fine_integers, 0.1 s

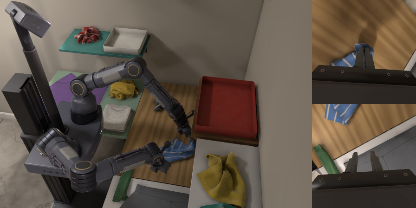R 553 -141 927, 13 27 -95, 90 -43 0, 30. L 685 136 853, 43 -1 -90, 43 -88 21, 2. Base. Camera 681 -927 2154, -13 70 -70, 99 16 -2
55338,-14051,92695,-24969,-15771,-3803,2992,68462,13610,85321,28619,7302,6511,221,0,0,0

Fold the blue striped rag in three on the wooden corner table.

55582,-13753,92421,-25380,-15726,-3310,2992,69854,13823,83719,28585,7038,6566,403,25,-2,-1
